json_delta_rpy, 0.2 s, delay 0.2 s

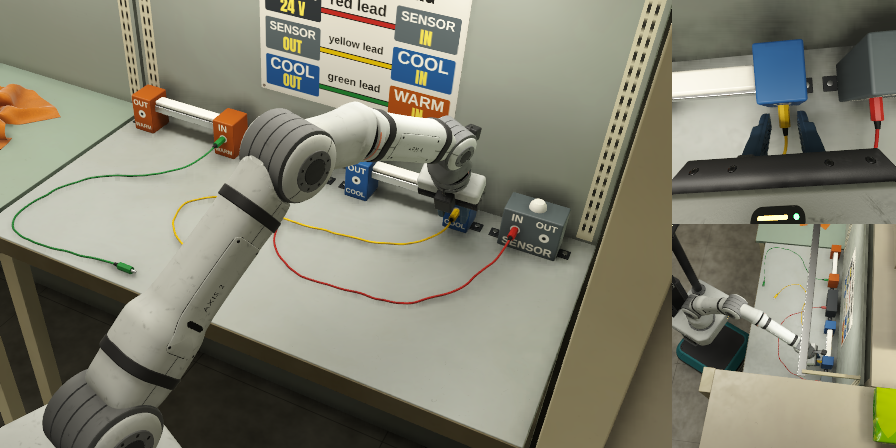R 799 106 57, 39 17 -91, 42 -91 1, 32. Camera -119 -626 917, 52 60 -61, 78 -63 4

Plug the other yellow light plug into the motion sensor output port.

{"arm": {"position": {"x": -13.2, "y": 1.7, "z": 11.3}, "rotation": {"roll": 0.0, "pitch": 0.0, "yaw": -2.5}}}
